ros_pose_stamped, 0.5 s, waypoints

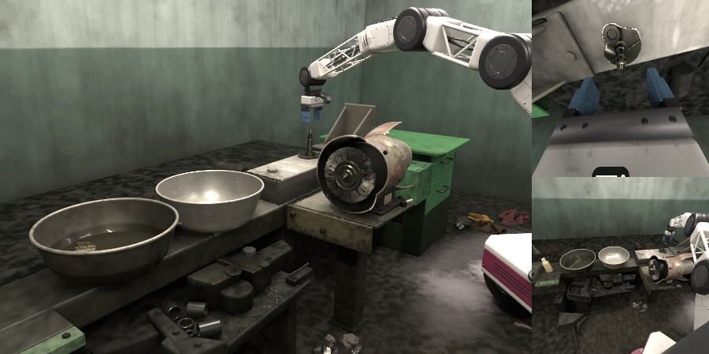R 1138 447 277, -1 0 -100, -65 76 0, 74. Camera -792 846 595, 95 -9 -29, -10 -100 0
pose: {position: {x: 1.1378, y: 0.4467, z: 0.2772}, orientation: {x: 0.345, y: -0.938, z: 0.000, w: 0.003}}
gripper: {position: 0.0743}

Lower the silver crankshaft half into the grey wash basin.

pose: {position: {x: 1.1405, y: 0.4486, z: 0.2737}, orientation: {x: 0.345, y: -0.938, z: -0.001, w: 0.001}}
